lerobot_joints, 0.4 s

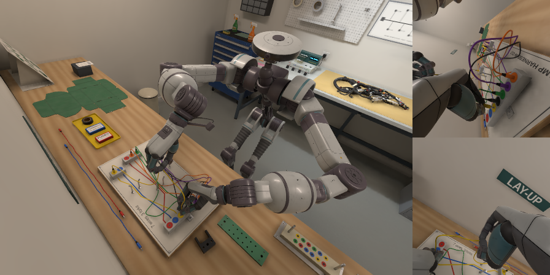R joints 128 19 -79 82 -127 83 -118, 912 58 254, 14 0 -99, 99 -1 14, 0, tips 23 50 134, 28 64 136, 9 56 78. L joints 106 50 -72 91 103 -38 -73, 896 159 89, 64 -16 -75, 1 98 -20, 0, tips 18 -50 152, 24 -69 156, 9 -56 79. Torso joints 355. Base. Camera 1136 402 777, -59 -45 -67, -68 73 11
{"right_j1.pos": 128.2, "right_j2.pos": 18.7, "right_j3.pos": -78.9, "right_j4.pos": 81.8, "right_j5.pos": -126.7, "right_j6.pos": 82.5, "right_j7.pos": -117.7, "right_grip.pos": 0, "right_thumb_x.pos": 23.4, "right_thumb_y.pos": 50.2, "right_thumb_z.pos": 133.9, "right_index_x.pos": 28.2, "right_index_y.pos": 64.4, "right_index_z.pos": 135.6, "right_middle_x.pos": 8.8, "right_middle_y.pos": 56.0, "right_middle_z.pos": 78.5, "left_j1.pos": 105.5, "left_j2.pos": 50.2, "left_j3.pos": -71.5, "left_j4.pos": 90.9, "left_j5.pos": 103.3, "left_j6.pos": -37.5, "left_j7.pos": -73.1, "left_grip.pos": 0, "left_thumb_x.pos": 17.5, "left_thumb_y.pos": -49.6, "left_thumb_z.pos": 152.2, "left_index_x.pos": 24.3, "left_index_y.pos": -69.0, "left_index_z.pos": 155.6, "left_middle_x.pos": 8.6, "left_middle_y.pos": -55.8, "left_middle_z.pos": 78.6, "t1.pos": 354.7, "forward.pos": 0.0, "left.pos": 0.0, "turn_left.pos": 0.0}

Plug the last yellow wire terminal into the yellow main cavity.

{"right_j1.pos": 128.2, "right_j2.pos": 18.4, "right_j3.pos": -79.0, "right_j4.pos": 81.2, "right_j5.pos": -126.6, "right_j6.pos": 82.4, "right_j7.pos": -117.9, "right_grip.pos": 0, "right_thumb_x.pos": 28.1, "right_thumb_y.pos": 72.5, "right_thumb_z.pos": 119.7, "right_index_x.pos": 32.1, "right_index_y.pos": 44.2, "right_index_z.pos": 121.3, "right_middle_x.pos": 8.8, "right_middle_y.pos": 56.0, "right_middle_z.pos": 78.4, "left_j1.pos": 103.6, "left_j2.pos": 50.0, "left_j3.pos": -70.8, "left_j4.pos": 89.9, "left_j5.pos": 104.8, "left_j6.pos": -36.8, "left_j7.pos": -75.4, "left_grip.pos": 0, "left_thumb_x.pos": 23.0, "left_thumb_y.pos": -64.4, "left_thumb_z.pos": 147.1, "left_index_x.pos": 27.6, "left_index_y.pos": -49.3, "left_index_z.pos": 148.2, "left_middle_x.pos": 8.6, "left_middle_y.pos": -55.8, "left_middle_z.pos": 78.6, "t1.pos": 354.1, "forward.pos": -0.1, "left.pos": 0.2, "turn_left.pos": 0.0}
